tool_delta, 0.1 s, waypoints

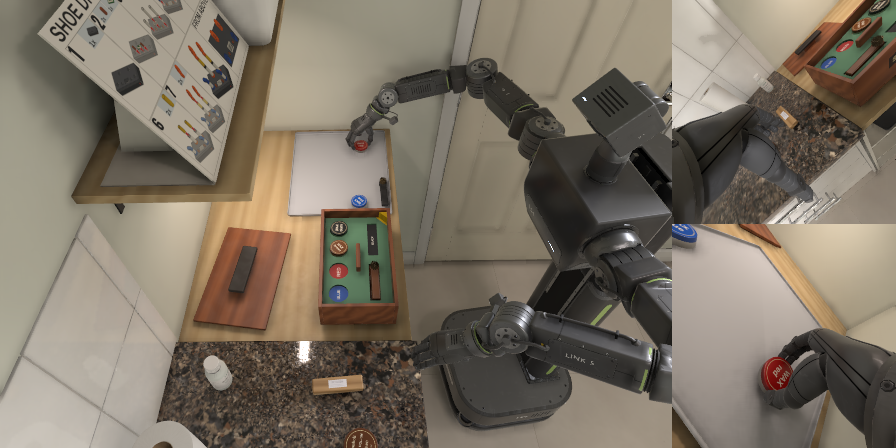R 54 1064 1216, 0 100 0, -96 0 -28, 44, tips 13 11 104, 20 67 105, 5 68 105, -9 34 55, -18 33 49. L 188 897 370, 0 100 0, 99 0 -11, 81, tips 13 10 103, 18 -89 104, 3 -90 105, -11 -90 102, -24 -88 86. Base. Camera 1088, -2 78 63, 100 3 0

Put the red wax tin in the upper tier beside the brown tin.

R535521461501501499485t501520497i499489499m500490498r500500498l501500498 L500500500500500500500 B499500500
